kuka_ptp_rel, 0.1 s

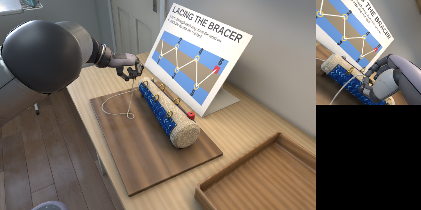R joints 131 32 54 115 60 78 -70, 547 -98 141, 30 -14 -95, 85 -40 33, 0, tips 15 32 90, 16 45 91, 5 37 56, -8 35 50. Torso joints 655. Base. Camera 208 -573 509, 52 57 -63, 74 -67 1

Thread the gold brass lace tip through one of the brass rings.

PTP_REL {A1 0.01, A2 -0.01, A3 -0.08, A4 0.13, A5 -0.25, A6 0.08, A7 0.24}
GRIP(0.4)
